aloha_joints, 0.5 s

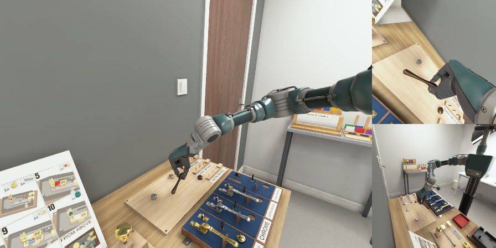R joints 66 49 -87 100 39 -61 57, 583 -171 102, -3 -11 -99, 99 10 -4, 1, tips 15 34 124, 16 55 126, 7 45 63, -10 43 56, -22 42 51. Torso joints 835. Base. Camera 302 313 484, 45 -84 -30, -88 -48 1
[1.157, 0.856, -1.514, 1.751, 0.679, -1.066, 0.988, 0.01, 0.015, 0.034, 0.124, 0.016, 0.055, 0.126, 0.007, 0.045, 0.063, -0.010, 0.043, 0.056, -0.022, 0.042, 0.051, 0.835, 0.000, 0.000, 0.000]

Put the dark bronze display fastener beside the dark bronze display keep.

[1.168, 1.128, -1.556, 1.842, 1.066, -0.764, 0.406, 0.00, 0.017, 0.051, 0.119, 0.019, 0.038, 0.120, 0.007, 0.044, 0.064, -0.010, 0.043, 0.056, -0.021, 0.042, 0.051, 0.835, 0.000, 0.000, 0.000]
